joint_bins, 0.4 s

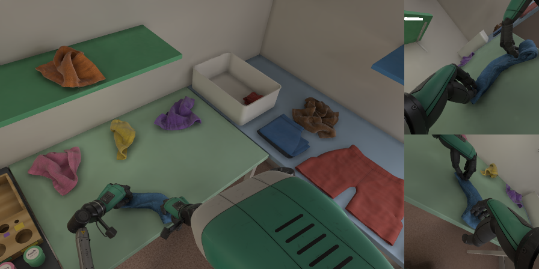R joints 52 39 -75 129 12 -94 81, 414 -58 19, 6 -1 -100, 100 -7 6, 60, tips 14 11 124, 21 87 125, 4 87 125, -13 83 122, -28 85 109. L joints 39 17 -25 75 -95 60 113, 581 18 20, 15 -49 -86, -27 82 -51, 0, tips 15 -40 123, 21 -53 125, 4 -53 125, -13 -49 122, -28 -50 109. Torso joints 214. Base. Camera 9 265 1015, 48 -50 -72, -65 -75 9

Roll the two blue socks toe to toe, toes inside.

115 130 97 135 50 129 149 151 128 128 128 128 125 128 128 125 128 128 128 128 128 128 128 123 131 128 137 127 127 132 0 128 128 128 128 128 128 128 128 128 128 128 128 128 128 128 128 128 128 128
